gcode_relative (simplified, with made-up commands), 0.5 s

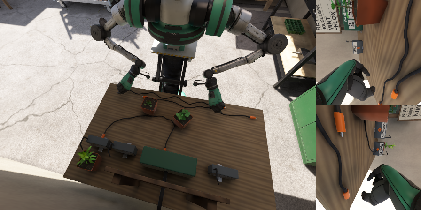R 301 -302 61, 13 -78 -61, 99 17 -1, 20, tips 15 23 124, 15 72 126, 6 44 74, -10 40 66, -21 39 60. L 311 347 75, 5 75 -66, -99 13 7, 20, tips 15 -22 124, 15 -71 125, 6 -43 74, -10 -40 66, -21 -39 60. Base. Camera 795 106 837, -48 -15 -86, -24 97 -3

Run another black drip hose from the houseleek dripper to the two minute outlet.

T1 G91 G1 X-28.6 Y-3.0 Z-6.2 A0.0 B-0.7 C-7.8 S20.1
T2 G91 G1 X-43.0 Y16.5 Z-22.9 A2.9 B-3.9 C6.0 S19.4
